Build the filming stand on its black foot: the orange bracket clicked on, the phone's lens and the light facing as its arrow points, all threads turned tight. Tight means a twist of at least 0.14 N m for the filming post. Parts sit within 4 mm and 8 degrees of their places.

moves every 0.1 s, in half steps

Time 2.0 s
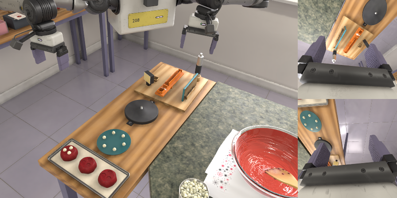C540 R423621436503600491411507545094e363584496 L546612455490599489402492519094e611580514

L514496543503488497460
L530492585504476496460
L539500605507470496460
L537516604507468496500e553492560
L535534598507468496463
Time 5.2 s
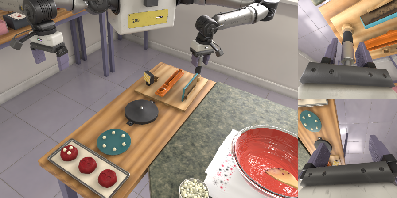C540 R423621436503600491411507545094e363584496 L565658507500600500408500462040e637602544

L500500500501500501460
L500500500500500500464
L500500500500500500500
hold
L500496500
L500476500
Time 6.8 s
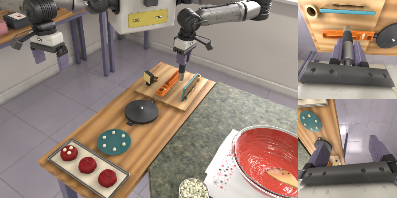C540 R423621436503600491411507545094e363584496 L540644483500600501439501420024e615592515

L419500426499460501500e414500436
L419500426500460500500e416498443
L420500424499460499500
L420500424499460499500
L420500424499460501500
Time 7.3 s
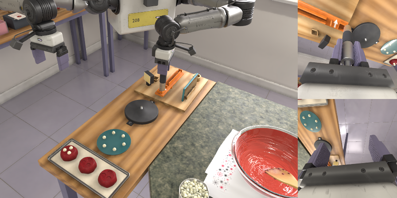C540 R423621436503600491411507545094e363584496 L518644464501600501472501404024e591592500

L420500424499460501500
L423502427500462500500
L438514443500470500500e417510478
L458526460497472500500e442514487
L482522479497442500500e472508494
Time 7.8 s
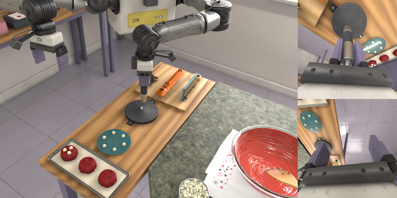C540 R423621436503600491411507545094e363584496 L500646448500600500504500400024e568595493

L496510493500408500500e490496499
L501500499500392500500
L501500499500388500500
L501500499500388500500
L501500499501396499500e499490501
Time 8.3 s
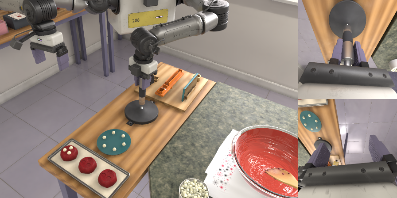C540 R423621436503600491411507545094e363584496 L499648447500600500582500443024e567595492

L500498500500432500500
L500498500500474500500
hold
hold
L500508500500500500500
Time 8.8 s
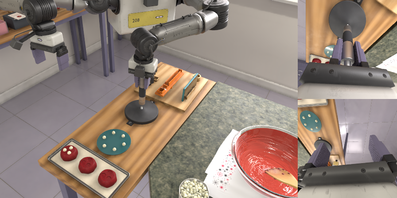C540 R423621436503600491411507545094e363584496 L500648447500600500595500470024e567593492

L500516500
L500520500
L499520499
L500522497
L500520500
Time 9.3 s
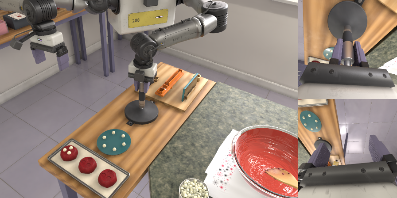C540 R423621436503600491411507545094e363584496 L500653446500600500595500470024e567596492

hold
L501502499
hold
hold
L500502500500542500500
L500502500500584500500e500504500
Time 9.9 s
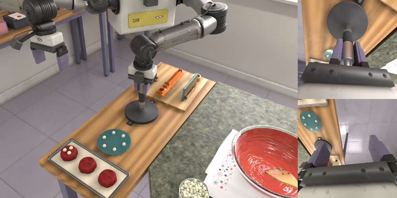C540 R423621436503600491411507545094e363584496 L499654447500600500592500460024e567597492

L500502500500604500500
L500502500500606500500
L500502500499604501500e504502501
L500502500499604501500
L500500500499606501500
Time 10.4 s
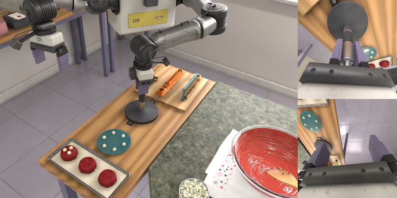C540 R423621436503600491411507545094e363585496 L499654447500600500521500402024e567598492

L500500500499606501500
L501500499499606501500e503500500
L501500499499604501500
L501500499499604501500
L501500499499606501500
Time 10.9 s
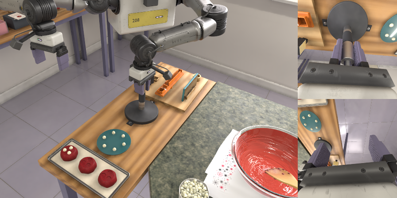C540 R423621436503600491411507545094e363584496 L499654447501600500432500427024e567600492

L501500499500606503500e504504501
L501500499500604503500
L501500499500604503500
L501500499500604503500e504500501
L501500499500606503500
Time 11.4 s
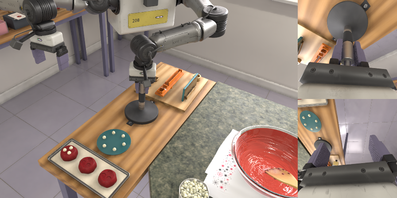C540 R423621436503600491411507545094e363584496 L500654447501600500401501513024e567600492

L500500500501598501500
L500498500501562501500
L500498500501524501500
hold
hold
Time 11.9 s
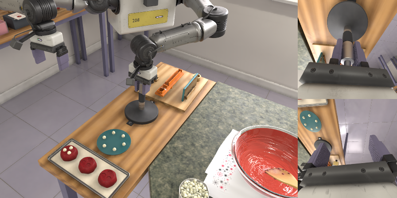C540 R423621436503600491411507545094e363584496 L500654447501600500418501557024e567601492

L499500499501500501512
hold
hold
hold
hold
L500500500
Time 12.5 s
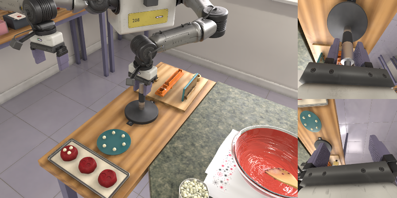C540 R423621436503600491411507545094e363584496 L499654447500600500418500557036e567601492

L500500500500492500500
L500500500500454500500e501496499
L500500500500412500500
L500500500500392500500e501494501
L500500500500388500500
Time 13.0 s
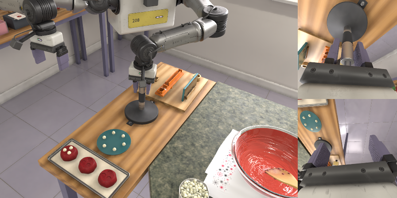C540 R423621436503600491411507545094e363584496 L500654447500600500400500508036e567600492

L500500500501388499500
L500500500501386499500e497498500
L500500500500386500500
L500500500500388500500e501490501
L500500500500388500500
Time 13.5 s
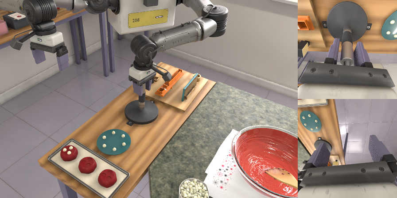C540 R423621436503600491411507545094e363584496 L500654447500600500442500419036e567599492

L500498500500388500500
L500500500500386500500e500498500
L500500500500386500500
L500500500500388500500e496490499
L500500500501388501500
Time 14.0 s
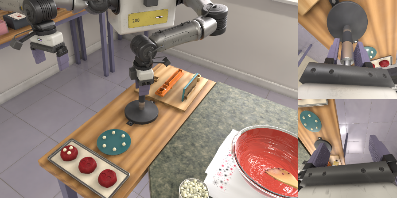C540 R423621436503600491411507545094e363584496 L499654447500600500540499408036e567598492

L500500500501388501500
L500500500501386499500e497496500
L500500500501386499500
L500500500500388500500e501490501
L500500500500388500500
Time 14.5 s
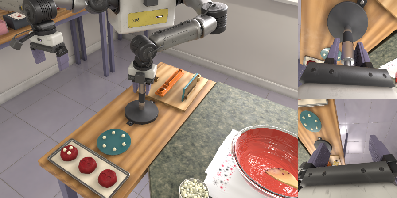C540 R423621436503600491411507545094e363584496 L499654447500600500599500487036e567597492

L500500500500388500500
L500500500500386500500e501492501
L500500500500386500500
L500498500500386500500
L500500500501388501500e497488500
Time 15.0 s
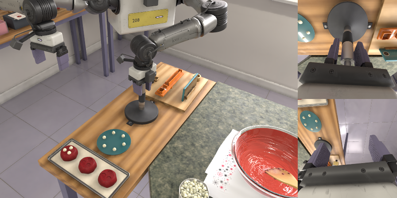C540 R423621436503600491411507545094e363584496 L499654447500600500562500578036e566595492

L500500500501388501500
L500500500500394500500
L500500500500432500500
L500500500500474500500
hold
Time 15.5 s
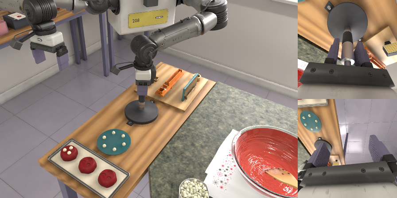C540 R423621436503600491411507545094e363585496 L499654447500600500496500600036e566593492

hold
L500500500500500500464
hold
hold
hold
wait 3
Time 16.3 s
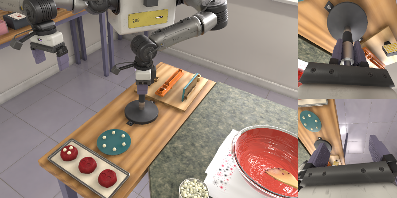C540 R423621436503600491411507545094e363585496 L499654447500600500495500600024e566593492

hold
L500500500500508500500
L500500500500546500500
L500500500500588500500e499504499
L500500500500608500500
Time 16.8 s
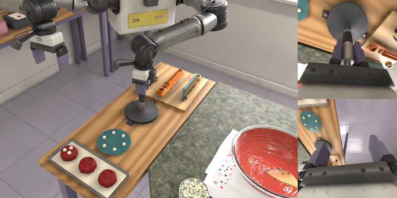C540 R423621436503600491411507545094e363584496 L499654447500600500537500593024e566594492

L500500500500612500500
L500500500500614500500e500506500
L500500500499614501500
L500500500499614501500
L500500500499612501500
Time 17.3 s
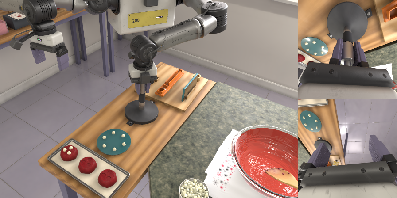C540 R423621436503600491411507545094e363584496 L500654447500600500599500516024e567596492

L500500500499612501500e503504500
L500500500499612501500
L500500500499614501500
L500500500499614501500e503506500
L500500500500612503500
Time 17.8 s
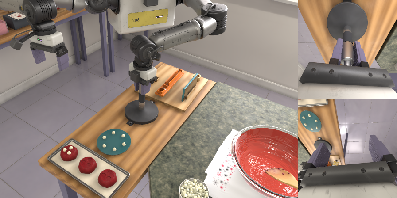C540 R423621436503600491411507545094e363584496 L500654447501600500564500424024e567598492

L500500500500612503500e503504500
L500500500500614503500
L500500500500614503500
L500500500500612503500e503504500
L500500500500612503500
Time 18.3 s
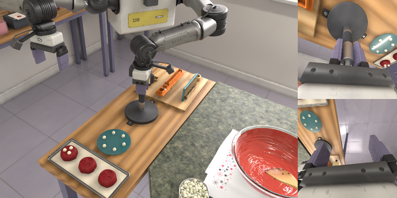C540 R423621436503600491411507545094e363584496 L500654447501600500468500405024e567599492

L500500500501614501500
L500500500501614501500e500504500
L500500500501614501500
L500500500501612501500
L500500500501612501500e501504499
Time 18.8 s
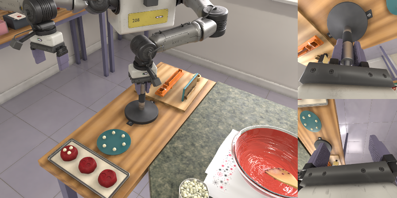C540 R423621436503600491411507545094e363584496 L499654447501600499402500479024e567600492

L500500500501612501500
L500500500501614501500e501500499
L500500500501606501500
L500500500501568501500
hold
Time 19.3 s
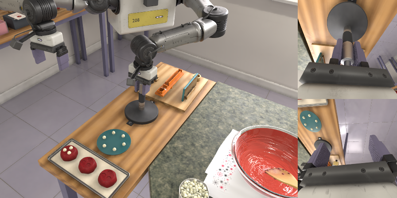C540 R423621436503600491411507545094e363584496 L499654447500600499418500557024e567601492

hold
hold
L500500500501500501512
hold
hold
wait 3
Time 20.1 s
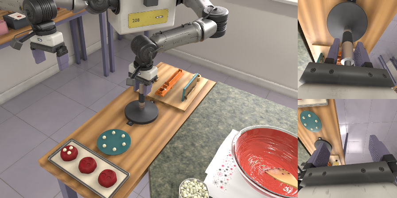C540 R423621436503600491411507545094e363584496 L500654447500600500418500557036e568601492

L500500500501476499500
L500500500501432499500
L500500500500400500500e500496497
L500500500500388500500
L500500500500386500500e496492499
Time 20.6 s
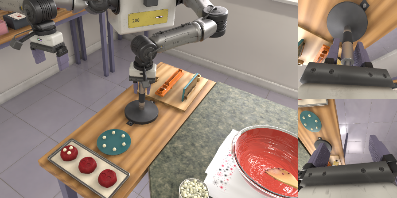C540 R423621436503600491411507545094e363584496 L500654447500600500400500498036e567601492

L500500500500388500500
L500500500500388500500
L500500500501388499500e497498500
L500500500501386499500
L500498500500386500500e500494500
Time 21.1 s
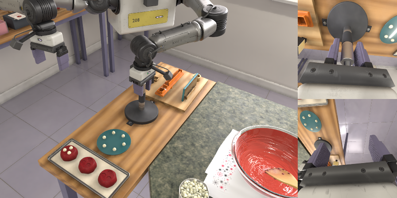C540 R423621436503600491411507545094e363584496 L499654447500600500450500413036e567600492

L500500500500386500500
L500500500500388500500e501494501
L500500500500388500500
L500498500500388500500e500494500
L500500500501386501500
